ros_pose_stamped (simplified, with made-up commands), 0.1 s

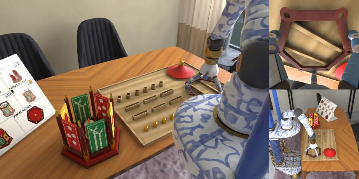R 413 -276 762, 1 -1 -100, 100 1 1, 142, tips 0 -96 137, 83 48 137, -82 47 138. Base. Camera -161 483 1366, 71 -42 -57, -52 -86 -1
pose: {position: {x: 0.4128, y: -0.2759, z: 0.7622}, orientation: {x: 0.704, y: 0.710, z: 0.001, w: 0.006}}
gripper: {position: 0.1421}
thumb: {thumb_x: 0.0000, thumb_y: -0.0960, thumb_z: 0.1371}
index: {index_x: 0.0829, index_y: 0.0481, index_z: 0.1372}
middle: {middle_x: -0.0824, middle_y: 0.0474, middle_z: 0.1376}
base: {forward: 0.0000, left: 0.0000, turn_left: 0.000}

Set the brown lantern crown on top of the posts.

pose: {position: {x: 0.4128, y: -0.2760, z: 0.7682}, orientation: {x: 0.705, y: 0.709, z: 0.000, w: 0.005}}
thumb: {thumb_x: 0.0000, thumb_y: -0.0663, thumb_z: 0.1472}
index: {index_x: 0.0434, index_y: 0.0251, index_z: 0.1492}
middle: {middle_x: -0.0412, middle_y: 0.0240, middle_z: 0.1492}
base: {forward: 0.0000, left: -0.0001, turn_left: 0.000}
